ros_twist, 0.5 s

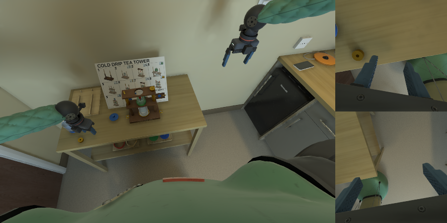R 662 -475 338, 0 0 -100, 0 -100 0, 110. L 541 345 96, 0 0 -100, -42 -91 0, 48. Base. Camera 131 -14 807, 54 -11 -84, -19 -98 0

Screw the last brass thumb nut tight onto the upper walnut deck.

right_twist: {linear: {x: 0.000, y: 0.001, z: 0.000}, angular: {x: 0.00, y: 0.00, z: 0.00}}
right_gripper: {position: 0.110}
left_twist: {linear: {x: 0.000, y: 0.152, z: -0.078}, angular: {x: 0.01, y: 0.00, z: 1.13}}
left_gripper: {position: 0.048}
cmd_vel: {linear: {x: 0.000, y: 0.000}, angular: {z: 0.000}}
